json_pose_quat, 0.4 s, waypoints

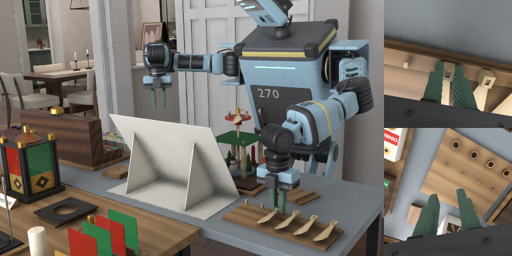R 389 -400 232, 0 0 -100, -61 79 0, 26. L 626 262 32, -4 1 -100, 4 100 1, 14. Base. Camera 1658 789 551, -76 -61 -24, -62 78 -4
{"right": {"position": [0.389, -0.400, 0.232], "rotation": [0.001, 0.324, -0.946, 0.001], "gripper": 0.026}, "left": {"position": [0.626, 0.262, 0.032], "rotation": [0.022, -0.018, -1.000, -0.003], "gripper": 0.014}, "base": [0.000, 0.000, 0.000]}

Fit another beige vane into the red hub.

{"right": {"position": [0.389, -0.400, 0.233]}, "left": {"position": [0.627, 0.262, 0.057], "gripper": 0.000}}
